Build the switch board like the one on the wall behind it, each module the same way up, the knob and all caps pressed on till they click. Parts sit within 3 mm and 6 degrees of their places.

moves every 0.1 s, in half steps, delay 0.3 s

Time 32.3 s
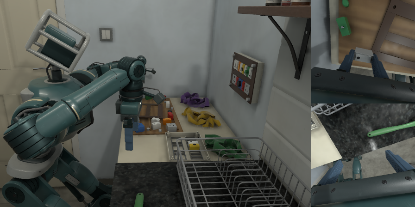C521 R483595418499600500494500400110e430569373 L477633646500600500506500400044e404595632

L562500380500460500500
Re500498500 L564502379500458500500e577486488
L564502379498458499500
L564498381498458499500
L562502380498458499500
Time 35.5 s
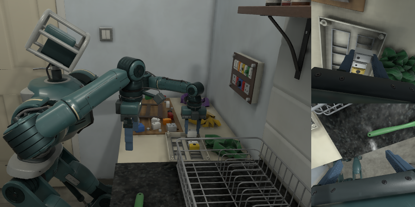C521 R483595418499600500494500400110e430568373 L544640516500600500600500504044e484590562

L500514500
hold
hold
L500504500500500500511
hold
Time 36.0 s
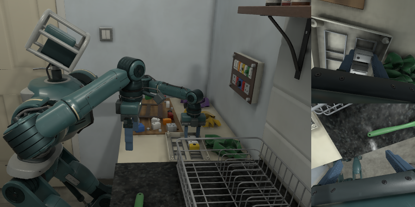C521 R483595418499600500494500400110e430568373 L544647516500600500600500504044e484594562

hold
hold
L498492499
L500482500e501482498
L500466500
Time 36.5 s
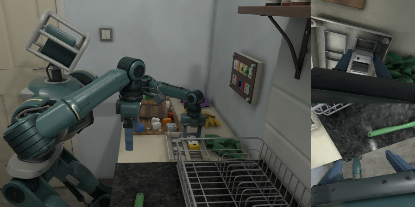C521 R483595418499600500494500400110e430568373 L544648516500600500600500504055e484594562

L499448502
L486442514500504500500
L468448533500510500500
L449464556500516500500
L431482577499522502500
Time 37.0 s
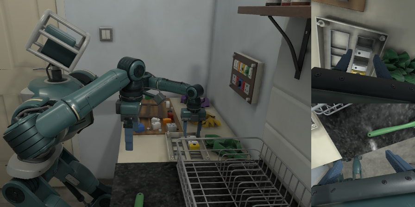C521 R483595418499600500494500400110e430568373 L543640516500600500600500504055e484590562

L420494590499526502500
L414500594499528502500e442498621
L413500596499528502500e435498610
L413500596499528502500
L414502592499526502500
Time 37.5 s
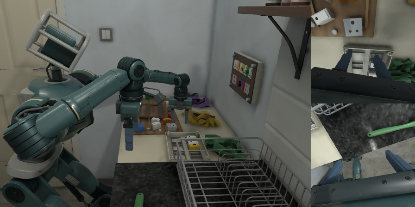C521 R483595418499600500494500400110e430568373 L527633534501600500599499485055e478587586

L421502586501524503500
L435506572501522503500
L451514552499516502500
L468518533500510500500
L486518516
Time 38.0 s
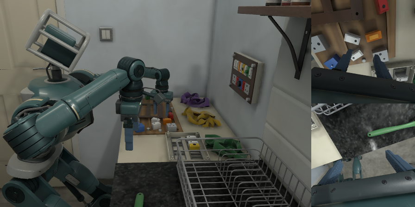C521 R483595418499600500494500400110e430568373 L506633558500600500593500463055e458589612

L496514505
hold
hold
hold
hold
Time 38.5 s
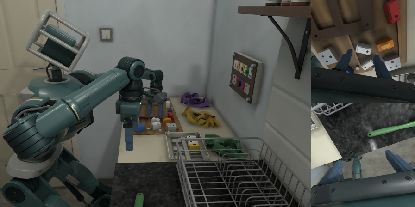C521 R483595418499600500494500400110e430568373 L500637564501600500590499457055e449591619

hold
L502510501
L501520503
L501534503
L500542500
L500536500
L500522500500500500460
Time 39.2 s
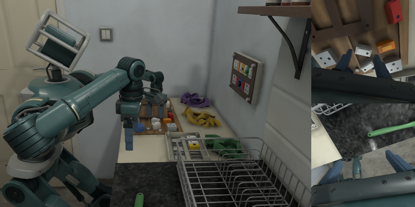C521 R483595418499600500494500400110e430568373 L501640564500600500590500457055e449592619

L500510500500500500460
L500504500500500500460
L500502500500500500490
L500502500500500500490
L500502500500500500490
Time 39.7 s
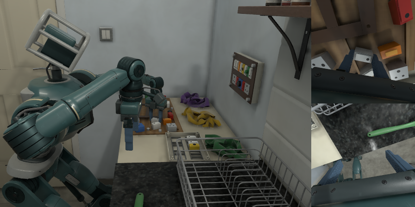C521 R483595418499600500494500400110e430568373 L500646564500600500590500457044e449594619

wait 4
L500490500
L502474501
L503452499500502500500
L503438497500506500500e507474494
L511438489500520500500
L521452478500538500500
L534472466500560500500
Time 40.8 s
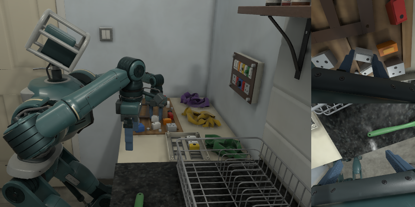C521 R483595418499600500494500400110e430568373 L501641564500600500590500457044e449593619

L546486457500578500500
L552496451500590500500
L554500448500596500500e554494448
L554500448500596500500e551490444
L556500448498596499500
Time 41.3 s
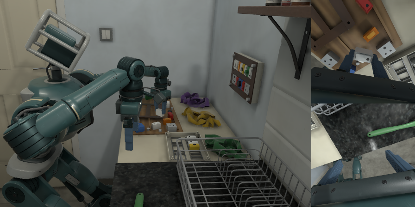C521 R483595418499600500494500400110e430568373 L507631557500600500565500424044e458589613

L556502448498598499500
R500500500 L554500448498598499500
L554500448501598498500
L554500446501598498500
L554500446498598499500e534494427
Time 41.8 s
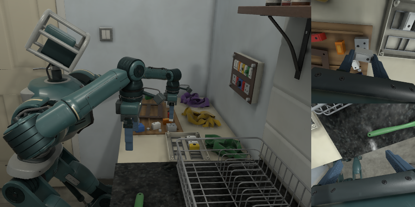C521 R483595418499600500494500400110e430568373 L522631543499600500483500401044e471588598

L553500449498596499500e527490429
L549502454499588497500
L543508459501578498500
L533518470501560498500
L522528481500540500500
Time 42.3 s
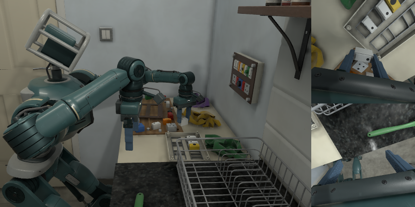C521 R483595418499600500494500400110e430568373 L536630529499600500413499450044e480587579

L512528490500522500500
L506520496
L501510498
hold
hold
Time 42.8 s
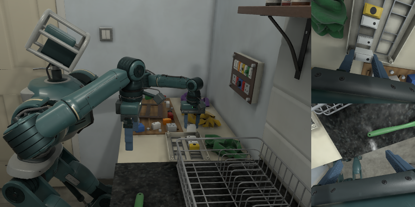C521 R483595418499600500494500400110e430568373 L544635522500600500400500496044e484589567

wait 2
L499514502
L499528502
L500542500
L500544500
L500538500
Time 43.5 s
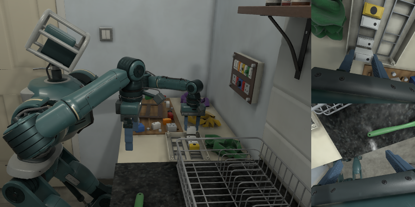C521 R483595418499600500494500400110e430568373 L544639522500600500400500497044e484591567

L500526500
L500512500
L500504500
hold
hold
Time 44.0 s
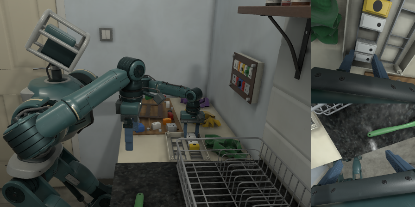C521 R483595418499600500494500400110e430568373 L544647522500600500400500496044e484596567

L500504500500500500511
hold
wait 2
L500494500
L500484500
L500466500e501478498
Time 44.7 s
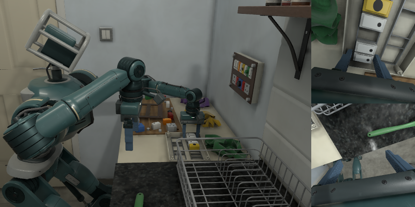C521 R483595418499600500494500400110e430568373 L544648522500600500400500496055e484596568

L499446502e501468498
L490442515500500500504e496466518
L476450536500496500500e489478547
L459466564500494500500e479486580
L444480586500492500500
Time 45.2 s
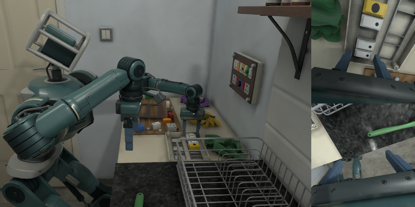C521 R483595418499600500494500400110e430568373 L544641522500600500400500497055e484592568

L433494599499490502500
L429498604499490502500
L432502603499492502500
L436500596499492502500
L447506578499492502500
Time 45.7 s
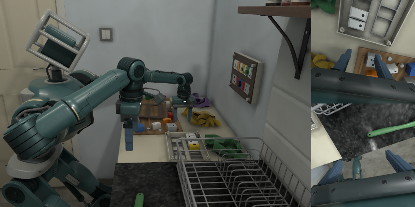C521 R483595418499600500494500400110e430569373 L532633539501600500400501491059e476589589

L459514557e451502550
L476518536502498501500
L489518517502498501500
L496514505
L499508502
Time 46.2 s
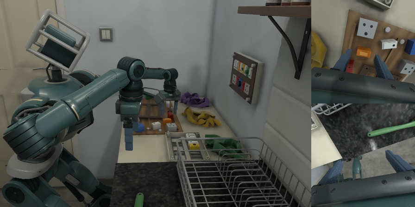C521 R483595418499600500494500400110e430569373 L517634562500600499401500484059e460591611

hold
hold
hold
hold
L503508499
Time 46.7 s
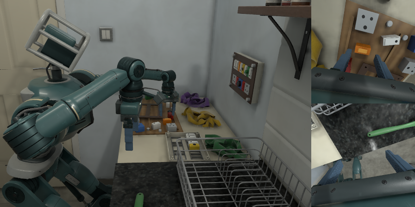C521 R483595418499600500494500400110e430568373 L516637564500600500401500483059e458592612

L503520499
L502534501
L500542500
L500536500
L500522500
hold
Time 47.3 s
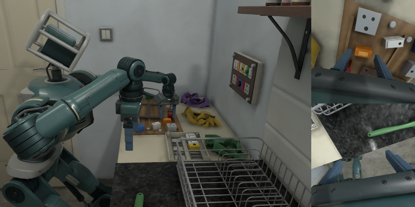C521 R483595418499600500494500400110e430568373 L516642564500600500401500483059e459593612

L500502500
L500500500500502500460
L500500500500502500460
L500502500500500500460
L500502500500500500460
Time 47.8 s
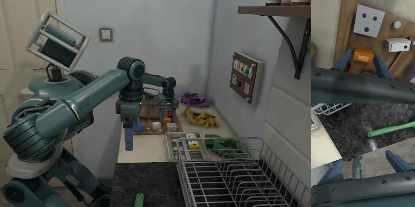C521 R483595418499600500494500400110e430568373 L516646564500600500401500483057e459595612

L500502500500500500490
L500502500500500500490
L500502500500500500490
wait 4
L500490500
L500476500
L501452498
L505438493
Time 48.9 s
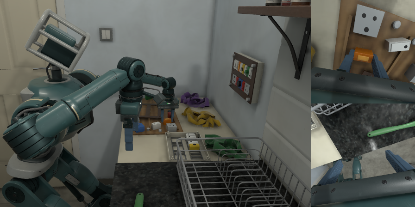C521 R483595418499600500494500400110e430568373 L516646564500600500401500484044e459595612

L514438473500502500500
L528450448
L543470418500506500500e559480434
L554486396500508500500e566482416
L557496387500508500500e568484399
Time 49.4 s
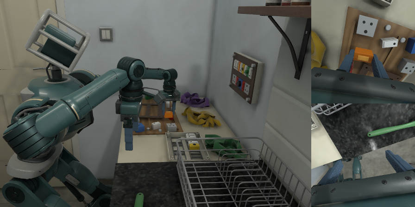C521 R483595418499600500494500400110e430568373 L518633560500600500401500485044e461592610

L558500385501506498500
L560500384499508497500
L559502388499508497500
L552506400500506500500
L543510418501506498500
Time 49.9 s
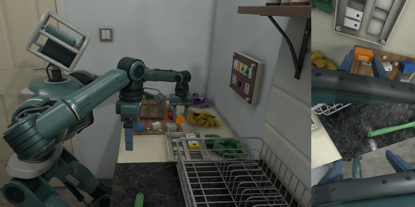C521 R483595418499600500494500400110e430568373 L532630533500600500400500491044e477587587

L531520441
L520528463499502497500
L511526483
L505520493
hold
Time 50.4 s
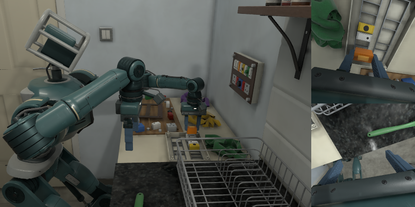C521 R483595418499600500494500400110e430568373 L543633511500600501400500496044e484588558

L500504500
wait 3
L500514500
L500528500500502500500
L499542502
L499544502e504516501
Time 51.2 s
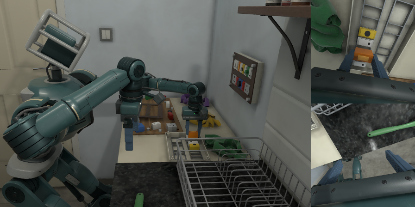C521 R483595418499600500494500400110e430568373 L544637509500600500400500496044e485590556

L500538500
L500526500
L500514500
hold
hold
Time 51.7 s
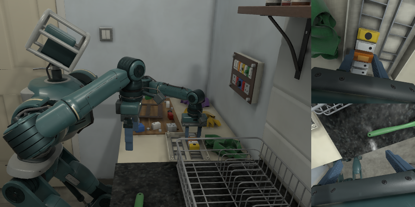C521 R483595418499600500494500400110e430568373 L544646509500600500400500497044e485594556

L500502500500500500511
hold
hold
hold
L500494500
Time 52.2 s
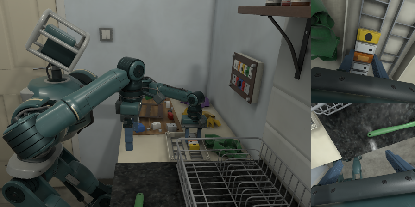C521 R483595418499600500494500400110e430568373 L544647509500600500400500497045e485595556

L500482500
L499462502
L496442505
L477438517500498500504
L449450534
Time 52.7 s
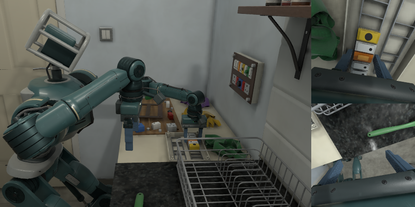C521 R483595418499600500494500400110e430568373 L544646509500600500400500497055e485594556

L423470559500496500500e481484613
L402486574499494502500e466492632
L391496581499494502500
L388500582499496502500
L386502581499496502500
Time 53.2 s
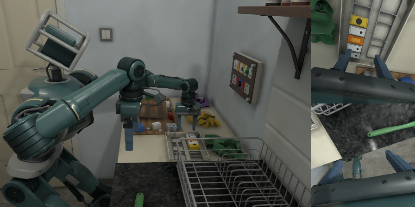C521 R483595418499600500494500400110e430568373 L534634517501600500400501496059e483589571

L386500583501494503500
L386500583501494503500e419500596
L388500584501494503500
L389502580499494502500
L394500578499494502500
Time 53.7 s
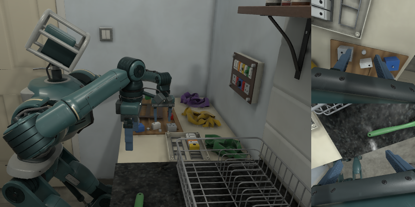C521 R483595418499600500494500400110e430568373 L506633538501600500400501491059e468590603

L408504568
L429512553501498503500
L454518532
L477520515499498502500
L492516505
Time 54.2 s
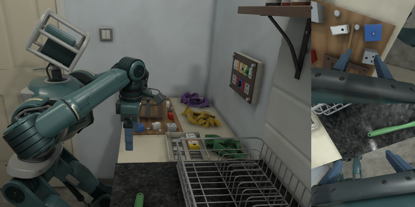C521 R483595418499600500494500400110e430568373 L479633559501600500401501486059e442592624

hold
hold
hold
hold
hold
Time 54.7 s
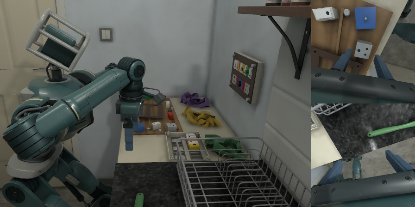C521 R483595418499600500494500400110e430568373 L472637563500600500401500485059e433593627

L500510500
L499522502
L499536504
L499542502
L500536500500502500500
L502522501500502500460
L502510501500500500460
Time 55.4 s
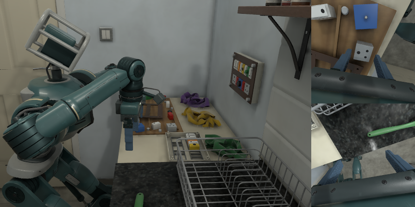C521 R483595418499600500494500400110e430568373 L472643564500600500401500485059e432594628

L500504500500498500460
L500502500500500500460
L500502500500500500490
L500502500500500500490
L500502500500500500490
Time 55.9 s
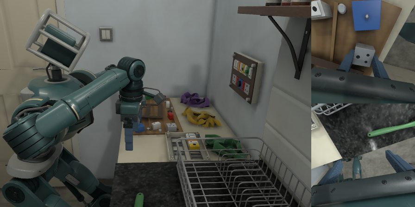C521 R483595418499600500494500400110e430568373 L472647564500600500401500485044e432596628

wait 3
L500488500
L500472500
L501448496
L506434489
L523436466e553476477
L543452437500502500500
L561474410500504500500
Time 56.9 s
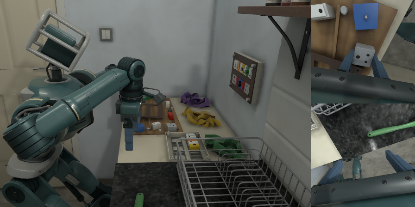C521 R483595418499600500494500400110e430568373 L472641564500600500401500486044e433595627

L572490392500506500500
L578500384
L580502383500504500500e601486397
L580502383499504497500
L580500383499506497500
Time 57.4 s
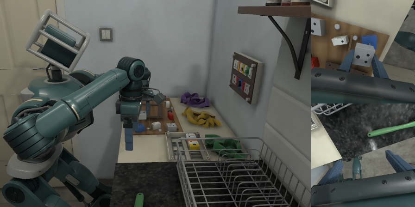C521 R483595418499600500494500400110e430569373 L484631546500600500401500488044e456589614

L578502384
L579502385499504497500
L579502385499504497500
L579502386499506497500e526490369
L571506396
